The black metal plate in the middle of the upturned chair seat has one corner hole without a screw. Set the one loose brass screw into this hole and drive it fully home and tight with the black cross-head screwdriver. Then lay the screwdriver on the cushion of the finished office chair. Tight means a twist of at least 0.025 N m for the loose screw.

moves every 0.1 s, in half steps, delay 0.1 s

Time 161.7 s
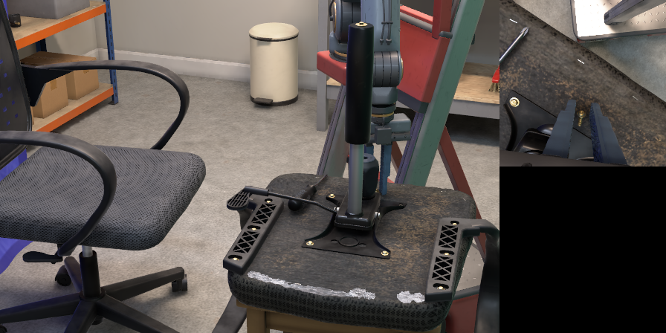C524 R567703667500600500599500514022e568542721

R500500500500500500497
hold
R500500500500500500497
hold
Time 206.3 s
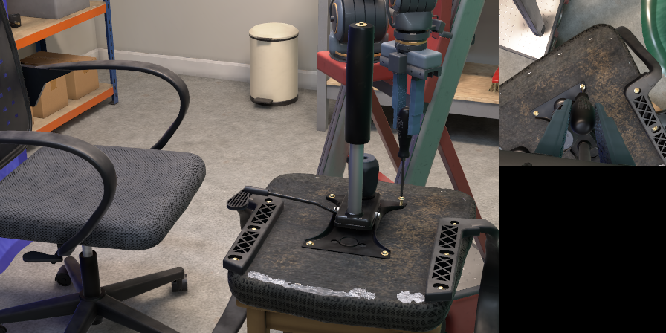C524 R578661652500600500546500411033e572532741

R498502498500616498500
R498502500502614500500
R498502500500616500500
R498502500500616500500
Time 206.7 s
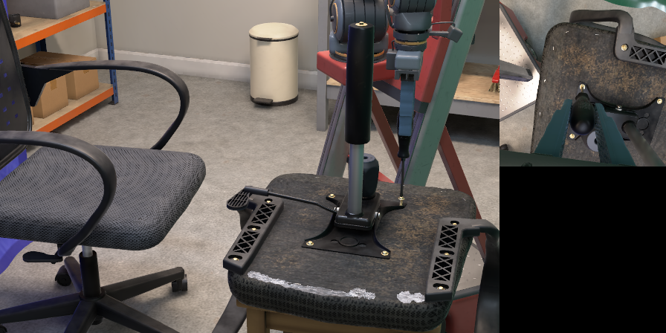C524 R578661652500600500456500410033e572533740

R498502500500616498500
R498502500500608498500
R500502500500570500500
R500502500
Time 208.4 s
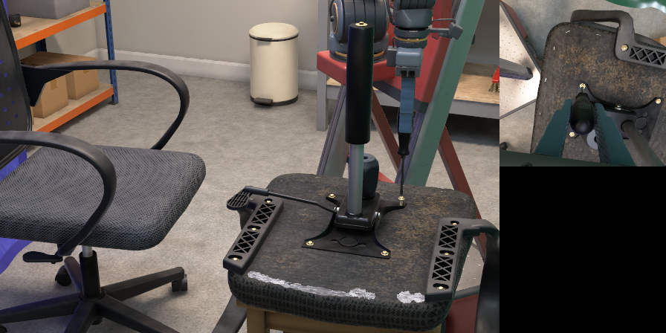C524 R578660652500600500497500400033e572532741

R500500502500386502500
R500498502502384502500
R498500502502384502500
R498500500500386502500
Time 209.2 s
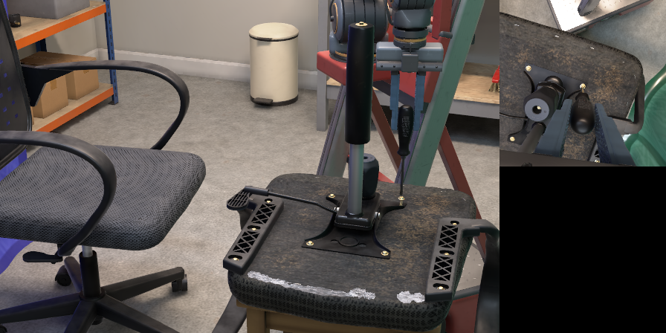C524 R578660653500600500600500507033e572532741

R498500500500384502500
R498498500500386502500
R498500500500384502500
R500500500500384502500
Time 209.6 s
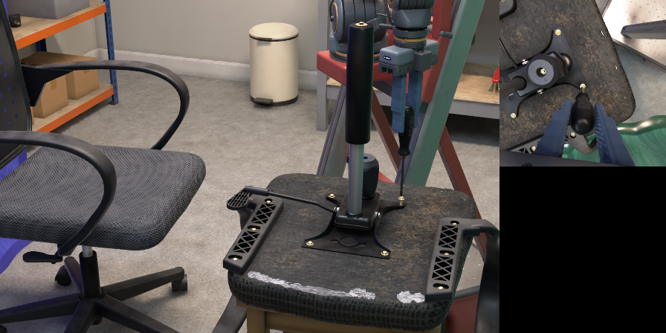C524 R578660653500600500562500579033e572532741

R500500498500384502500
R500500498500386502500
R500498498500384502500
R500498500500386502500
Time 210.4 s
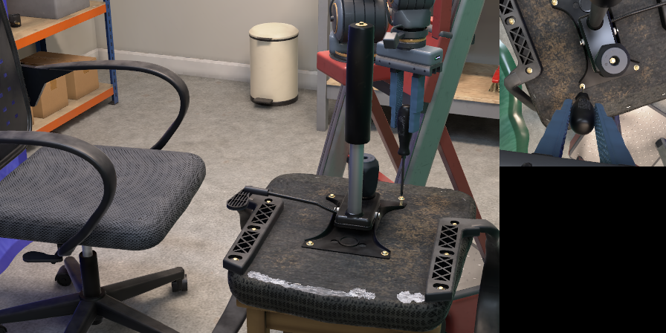C524 R578660652500600500421500562033e572532741

R502506500500432500500
R500512500500482500500
R498508500500542500500
R500502500500588498500
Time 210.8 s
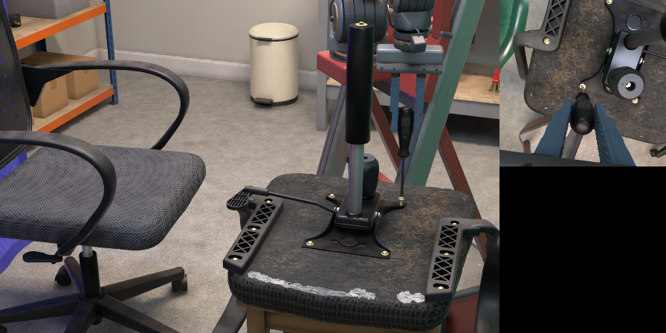C524 R578661652500600500402500519033e572532740

R500502500500612498500
R500502500500618498500
R500502502500618498500
R500502502500616498500
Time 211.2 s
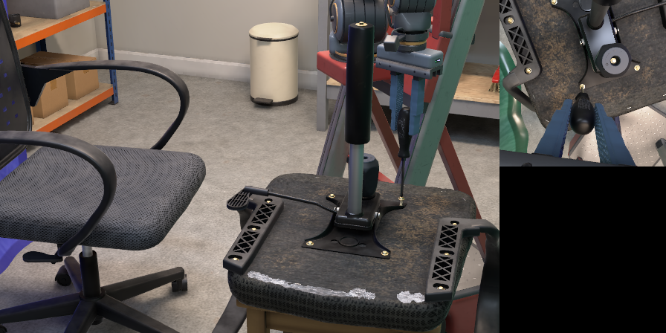C524 R578661652500600500444500583033e572533740

R500502502500616498500
R500502500500618498500
R500502500500618498500
R500502500500616500500
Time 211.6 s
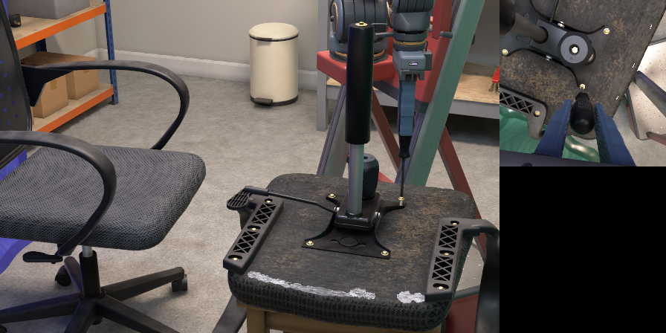C524 R578661653500600500524500597033e572532740

R500502500500618500500
R500502500500616500500
R500502500500618498500
R500502500500618498500
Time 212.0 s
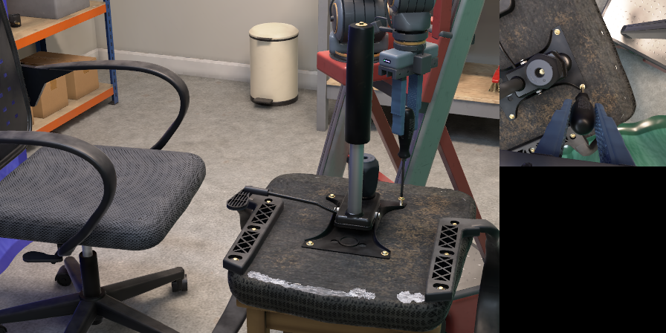C524 R578661653500600500588500547033e572532740

R500502500500616500500
R502502500500616500500
R500502500500618500500
R500502500500618498500
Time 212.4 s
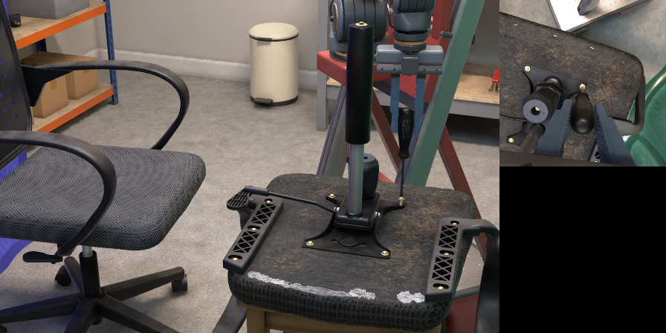C524 R578661653500600500597500476033e572532741

R500502500500618498500
R500502500500618500500
R500502500500618498500
R500502498500618498500
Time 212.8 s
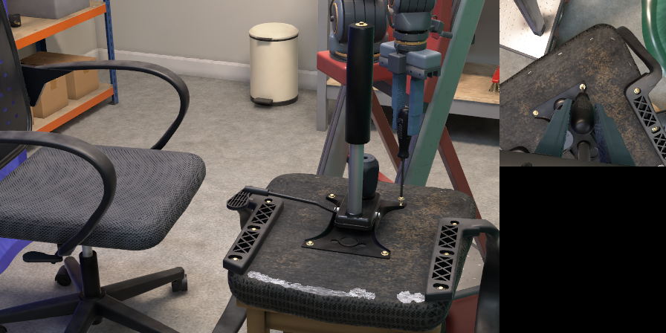C524 R578661653500600500547499412033e572532741

R500502498502618498500
R500502498502618498500
R498502500500616498500
R498502502500616498500
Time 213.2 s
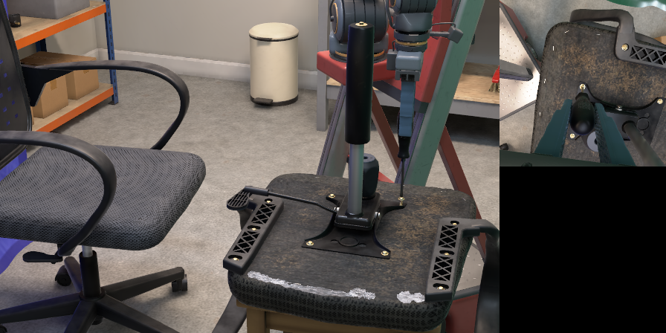C524 R578661652500600500455500410033e572533740

R498502500500616498500
R500502500500610500500
R500502500500570500500
R500502500500528500500
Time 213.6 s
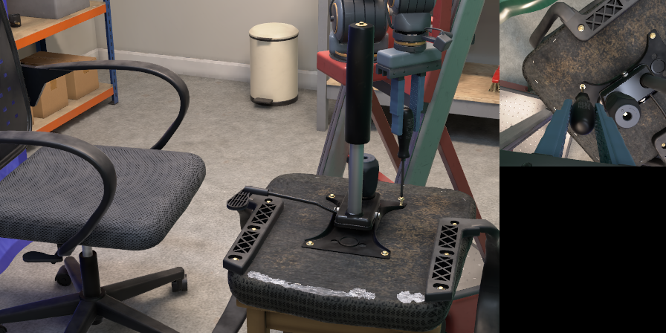C524 R578661652500600500405500468033e572533740

hold
hold
R500496500
R500490500500492500500
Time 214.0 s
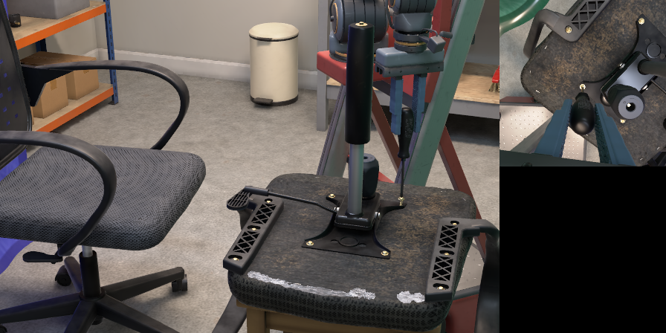C524 R578661652500600500404500473033e572533740

R500488500500454500500
R500494500500412502500
R500498502500390502500
R502498502500384502500
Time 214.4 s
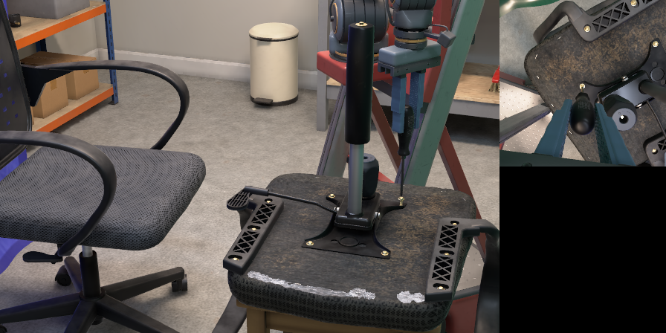C524 R578660652500600500431500428033e572532741

R500498502500384500500
R500500502502386500500
R500500502502386502500
R500500502500384502500
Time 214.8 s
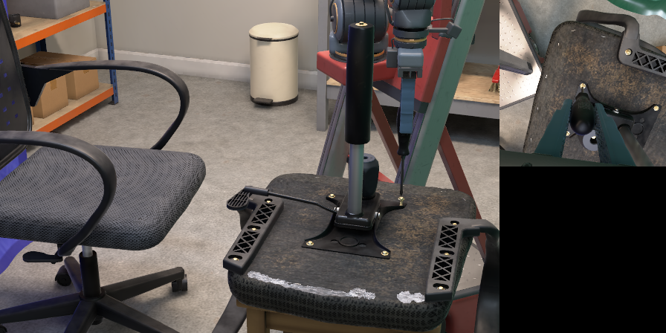C524 R578660652500600500496500400033e572532741

R500500502500384502500
R500500500500384502500
R500500500500386502500
R498498502500384500500
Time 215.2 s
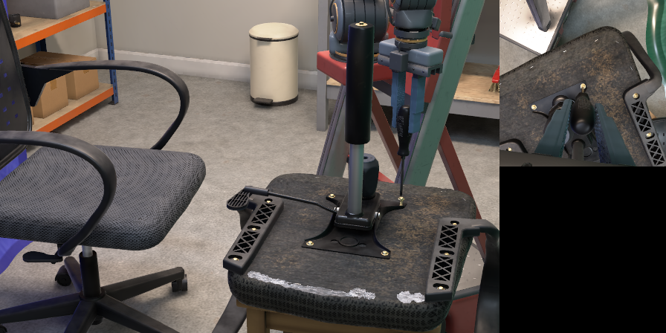C524 R578660653500600500572500431033e572532741

R498498502500384502500
R498500500500386502500
R500500500500386502500
R498500500500384502500
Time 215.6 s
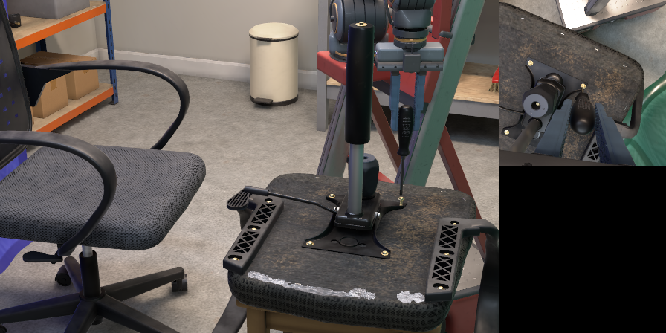C524 R578660653500600500599500517033e572532741

R498498500500384502500
R498500498500386502500
R500500498500384502500
R500500500500382502500
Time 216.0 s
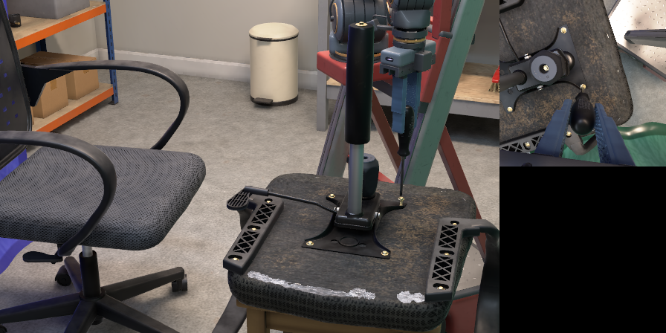C524 R577660652500600500553500585033e572532741

R500498500500384502500
R500498498500386502500
R500498498500386502500
R500500500500384502500
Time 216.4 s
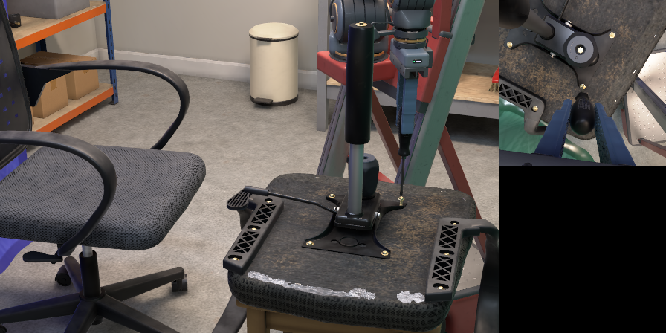C524 R578660652500600500483500599033e572532741

R500500500500384502500
R502500498500384500500
R502500498500384500500
R500500500500392502500
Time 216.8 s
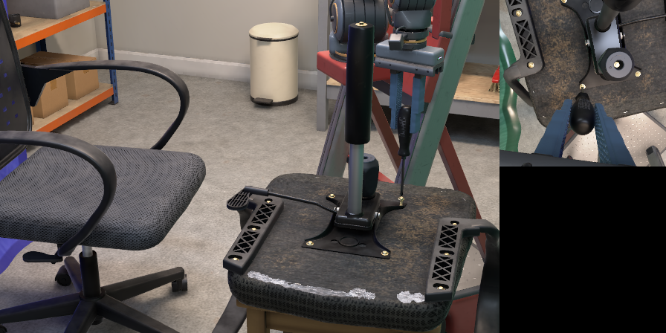C524 R578660652500600500410500544033e572532741

R500504500500430502500
R500510500500482500500
R500510500500542498500
R500504500500590498500
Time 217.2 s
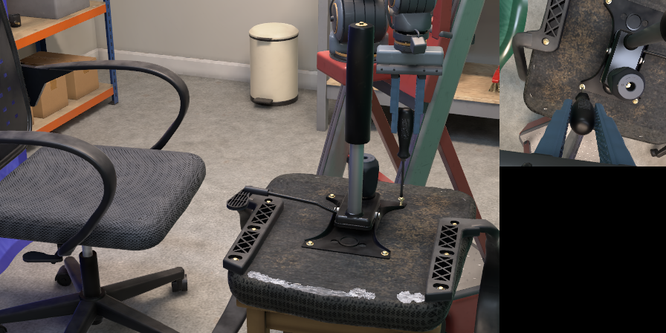C524 R578661652500600500404500526033e572533740

R500504502500612498500
R500504502500616498500
R500502502500618498500
R500502500500618498500
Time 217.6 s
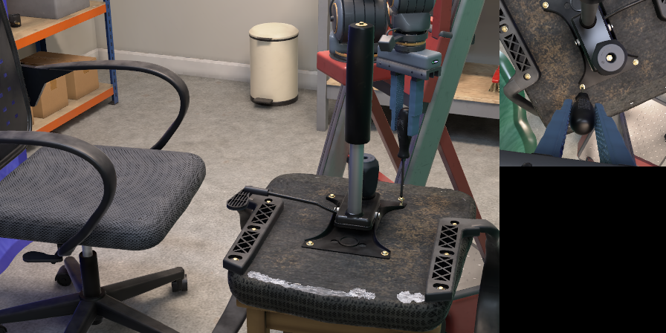C524 R578661652500600500453500589033e572533740

R500502502500616500500
R500502502500616500500
R500504502500616498500
R500504500500618498500
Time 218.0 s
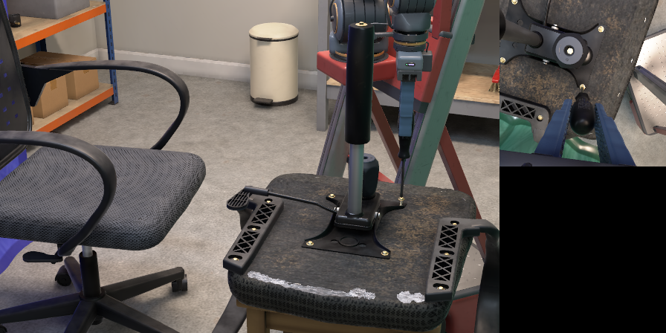C524 R578661653500600500524500597033e572533740

R500502500500618498500
R500502500500618500500
R500502500500618500500
R500502500500616500500
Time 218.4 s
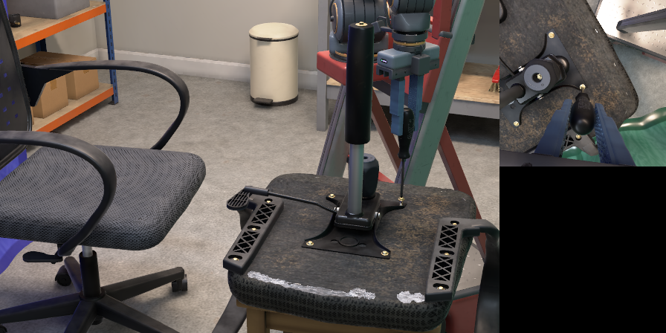C524 R578662653500600500593500537033e572533740

R500502500500616500500
R500502500500616500500
R500502500500616500500
R500502500500616500500
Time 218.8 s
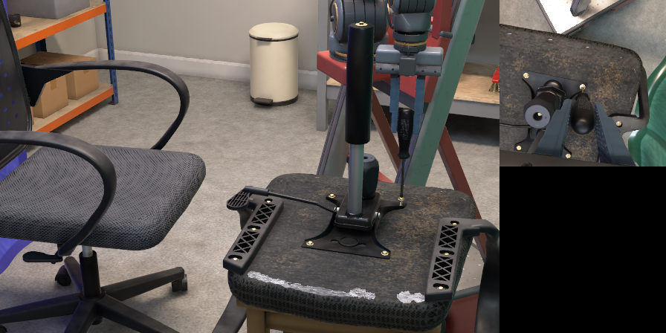C524 R578662653500600500590500456033e572532740

R500502500500616500500
R500502500500614500500
R500502500500616498500
R500502500500618498500
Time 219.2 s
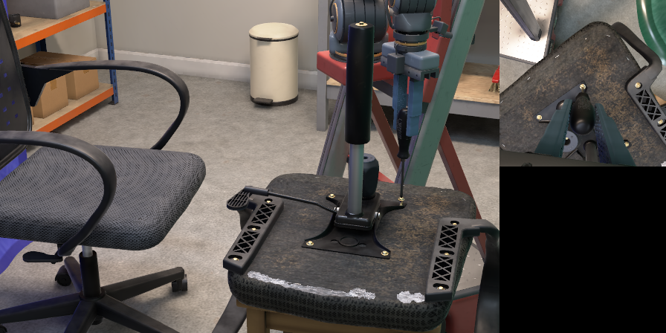C524 R578662652500600500527500404033e572532740

R500502500500616498500
R500502498500614500500
R500502498500616498500
R498502498500616498500
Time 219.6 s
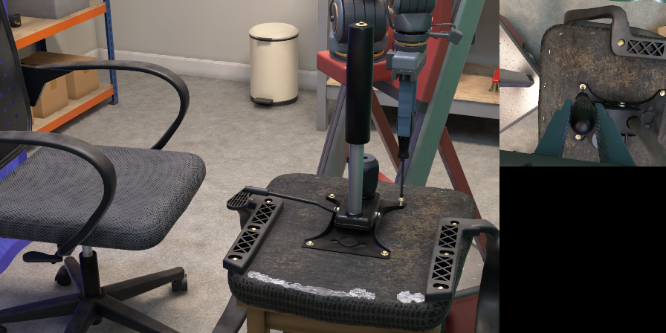C524 R578662652500600500446500416033e572533740

R498502500500616498500
R498502500500608500500
R500502500500570500500
hold
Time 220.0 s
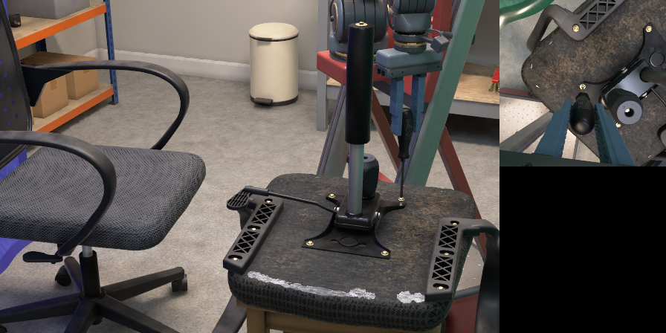C524 R578662652500600500404500471033e572533740

R500502500500504500500
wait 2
R500496500
R500490502500492500500
R500488502500454502500
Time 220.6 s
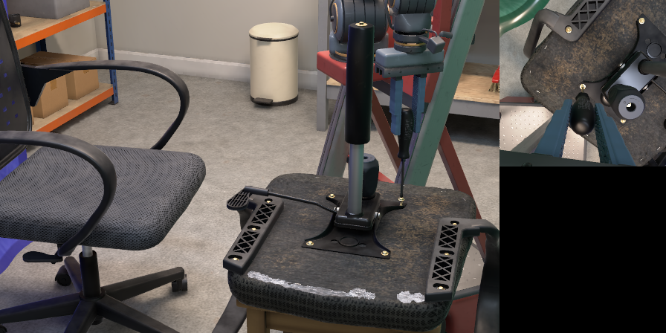C524 R578662652500600500404500473033e572533740

R500492500500410502500
R502498500500388502500
R502500502500386500500
R500500502500386500500
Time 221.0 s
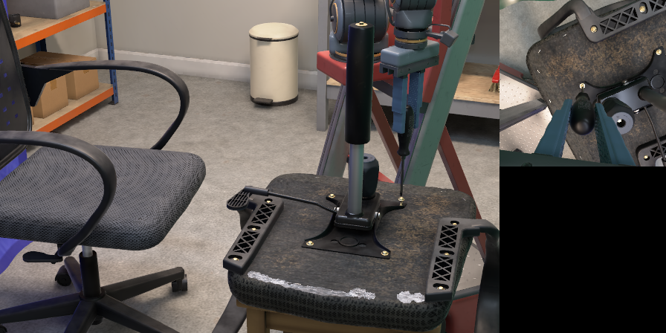C524 R578660652500600500431500428033e572532741

R498500502500384502500
R500500502500384502500
R500498502500384502500
R500498500502384502500
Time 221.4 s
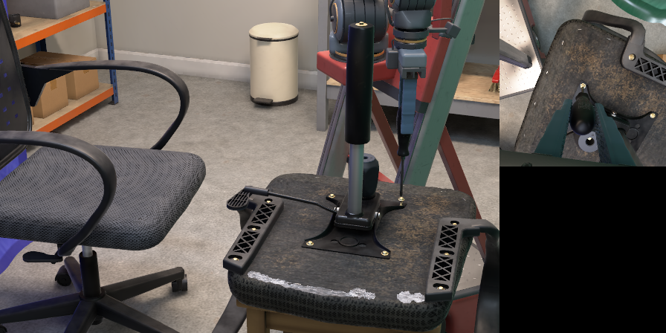C524 R578660653500600500517500401033e572532741

R498500500502384502500
R498500500500384502500
R498498502500384502500
R500498502500386502500
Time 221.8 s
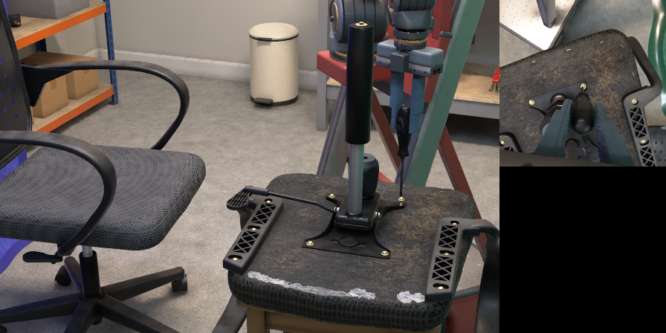C524 R578660653500600500585500447033e572532741

R500500500500384502500
R498500500500384502500
R498500498500384502500
R498500498500384502500
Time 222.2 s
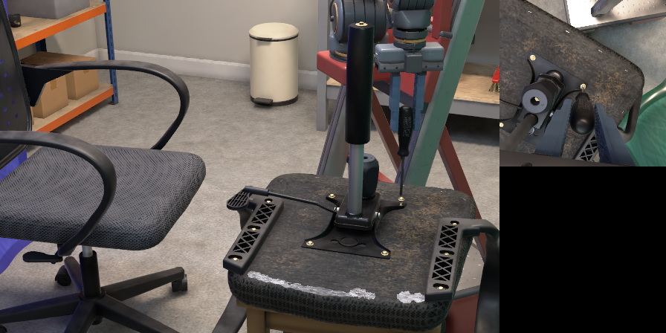C524 R578660653500600500598500518033e572532741

R500500498500384502500
R500498500500386502500
R500498500500386502500
R500498500500384502500
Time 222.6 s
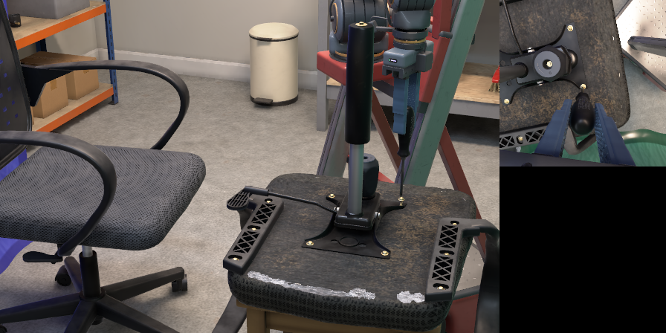C524 R577660652500600500544500590033e572532741

R500500498500384502500
R500500498500384502500
R500500498500384502500
R502500500500386502500
